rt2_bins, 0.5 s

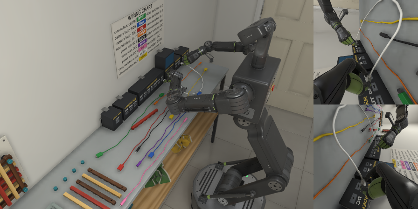R 599 -408 920, 79 -2 -61, 1 100 -1, 4, tips 17 34 124, 16 61 125, 7 45 62, -10 43 56, -22 42 50. L 604 -138 917, 77 -5 -64, 5 100 -1, 4, tips 15 -33 124, 18 -59 126, 7 -45 63, -10 -43 56, -22 -42 51. Base. Camera -135 1199 1911, 41 -67 -62, -86 -51 -1

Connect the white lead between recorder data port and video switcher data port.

0 133 128 118 128 128 128 255 128 128 128 128 128 128 128 128 128 128 128 128 128 128 128 133 129 117 128 128 128 255 129 128 128 128 128 128 128 128 128 128 128 128 128 128 128 128 128 128
